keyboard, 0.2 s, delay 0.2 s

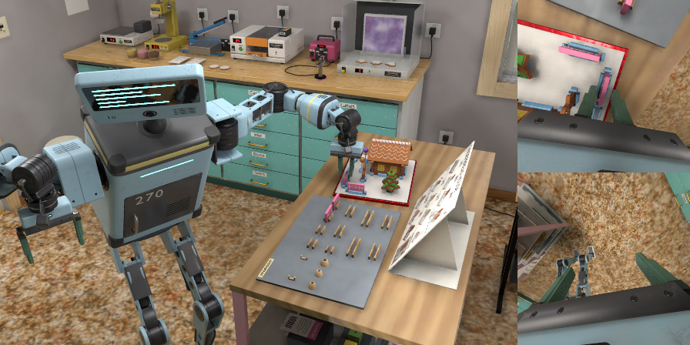R -524 751 1008, 0 100 0, -83 0 -56, 110. L 283 947 1679, 0 100 1, -94 0 33, 28. Base. Camera 1012, -2 49 87, 100 4 0

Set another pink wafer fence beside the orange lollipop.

L> a16 r5 s40 e1 z4
